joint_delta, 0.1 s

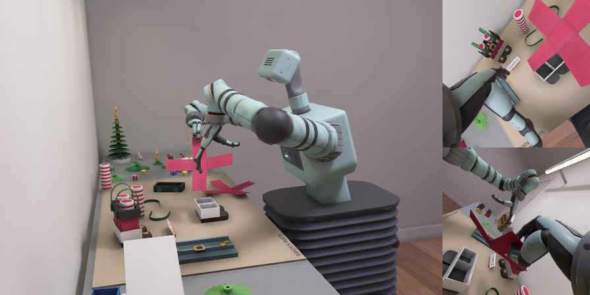R joints 74 83 -44 127 138 -33 -23, 444 -77 243, 11 57 -82, 18 80 58, 0, tips 15 31 90, 16 41 91, 5 39 53. L joints 109 68 -61 120 148 -122 122, 411 132 226, -50 0 -87, -87 -1 50, 81, tips 12 31 89, 18 -110 90, 3 -111 91. Torso joints 143. Base. Camera 696 1439 539, -21 -96 -20, -97 22 -3

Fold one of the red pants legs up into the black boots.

R391393548465539481344500t501513493i502490493m500499500 L491427481479533513545500t500500500i500500501m500500500 B500500500
